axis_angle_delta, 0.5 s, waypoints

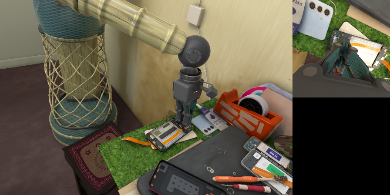R 835 401 37, 15 7 -99, 46 -89 0, 0. Camera 1207 126 455, -74 26 -62, 24 96 11

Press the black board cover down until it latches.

position: 0.9 0.3 -1.1; rotation: 0.49 -0.87 0.00 2.7
